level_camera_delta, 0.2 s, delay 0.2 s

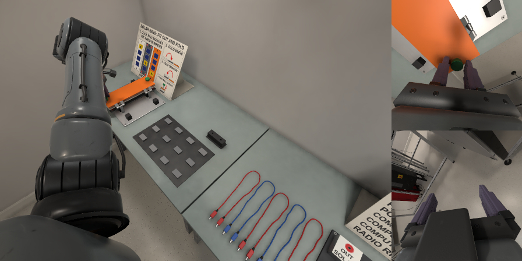R -465 513 -502, -68 59 -44, -13 49 86, 94. L -456 585 672, 0 100 0, -5 0 -100, 33. Base. Head 72 52. Camera 1462, 0 78 62, 100 0 0

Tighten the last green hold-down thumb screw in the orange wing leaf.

R500500500 L500500500500401500500
